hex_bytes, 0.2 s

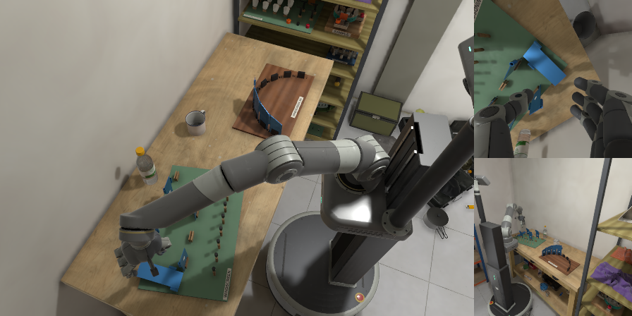R -294 1150 382, -14 99 4, -88 -10 -46, 73, tips 0 -49 176, 30 47 178, 0 48 178, -30 48 178. Base. Camera 1338, 0 83 55, 100 0 0

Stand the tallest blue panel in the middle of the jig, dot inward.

82F7CA8787EA800665838800800800800800800800800800800800800800800800
